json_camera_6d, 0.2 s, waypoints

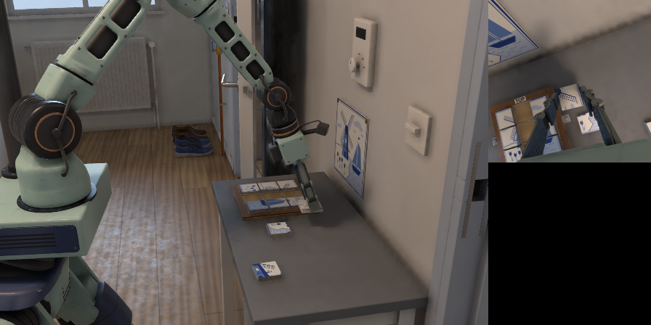R 161 84 1254, 34 85 40, 11 38 -92, 51. Base. Camera 631, -2 -93 -38
{"arm": {"position": [0.161, 0.084, 1.254], "rotation": [0.933, -0.358, -0.039, 0.109, 0.383, -0.917], "gripper": 0.051}, "base": [0.000, 0.000, 0.000]}

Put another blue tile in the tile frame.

{"arm": {"position": [0.158, 0.076, 1.267], "rotation": [0.905, -0.415, 0.092, 0.263, 0.376, -0.888], "gripper": 0.041}, "base": [0.000, 0.000, 0.000]}
